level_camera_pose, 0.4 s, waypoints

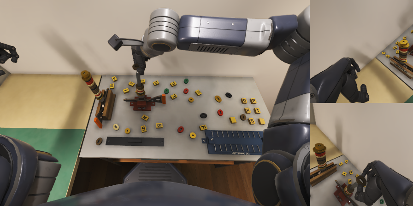R -66 376 370, -16 98 -6, -33 0 94, 13, tips 17 27 107, 17 65 108, 6 45 63, -10 43 56, -22 42 51. L -491 334 327, 9 100 -2, -19 0 -98, 26, tips 16 -19 107, 16 -75 108, 6 -44 74, -10 -40 66, -21 -39 59. Base. Head 1 60. Camera 1413, 0 87 50, 100 0 0
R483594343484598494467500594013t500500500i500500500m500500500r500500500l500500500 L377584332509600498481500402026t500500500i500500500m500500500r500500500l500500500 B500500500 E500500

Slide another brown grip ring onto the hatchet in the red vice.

R483606342473596491468500595000t500502498i501493497m500500501 L377584332509600499481500402025t500500501
